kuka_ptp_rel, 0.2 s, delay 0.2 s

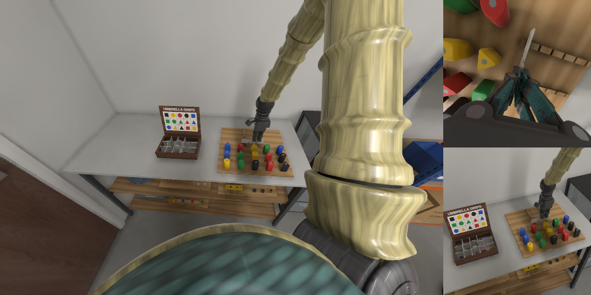R joints 141 20 -17 111 -9 -26 101, 634 -490 69, 1 0 -100, 88 -47 1, 3. Torso joints 611. Base. Head -24 46. Camera 124 -35 661, 64 -28 -72, -41 -91 0

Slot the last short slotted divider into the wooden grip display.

PTP_REL {A1 1.48, A2 -1.21, A3 2.36, A4 0.47, A5 -1.63, A6 -1.66, A7 -3.50}
GRIP(0.0)
